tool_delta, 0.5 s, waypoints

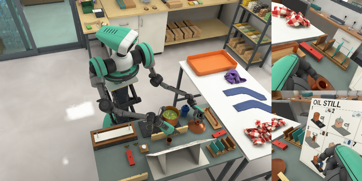R 288 1306 919, 52 74 42, 63 0 -77, 49, tips 15 3 124, 15 90 126, 7 44 74, -10 41 66, -21 39 59. L 510 1410 1060, -22 52 -83, -97 0 25, 15, tips 15 -25 124, 15 -64 126, 6 -45 63, -10 -42 56, -22 -42 51. Base. Camera 1466, 0 71 71, 100 -1 0

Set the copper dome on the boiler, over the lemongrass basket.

R500500500t500499500i500500500m500500500r500500500l500500500 L541508476500500500485t501481494i503520493m500500500r499499499l500500500
